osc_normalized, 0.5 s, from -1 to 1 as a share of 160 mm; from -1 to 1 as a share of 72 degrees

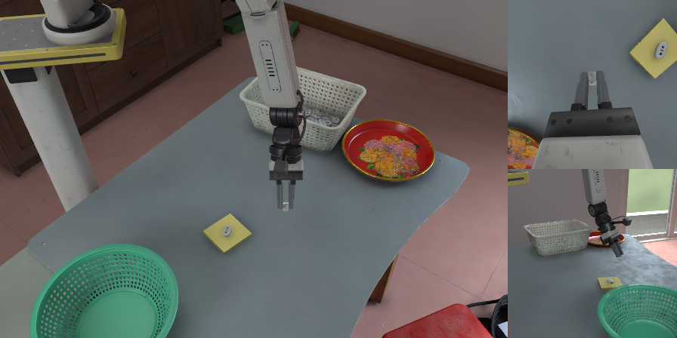R 483 -243 70, -8 -52 -85, -99 15 0, 12. Camera 353 -905 832, 7 71 -70, 99 -12 -3

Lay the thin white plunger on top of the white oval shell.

[-0.632, 0.011, -0.060, 0.000, -0.003, -0.152, 0.75]
